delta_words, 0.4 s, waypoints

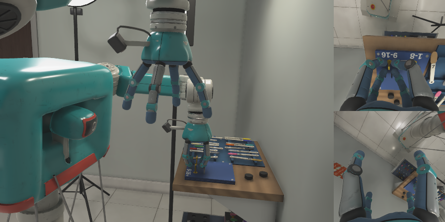R 1 98 484, 0 100 0, 29 0 96, 126, tips 0 -73 123, 72 0 123, 0 72 123, -72 0 123. L 95 322 777, 1 100 -1, -62 2 78, 16, tips 0 15 123, 15 0 123, 0 -15 123, -15 0 123. Base. Camera 355, 1 21 98, 100 -3 0

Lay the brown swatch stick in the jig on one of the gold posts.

R right 0 L right 1 up 15 away 4 ccw 3 open 1t500500500i501500500m500499500r499500500 B500500500
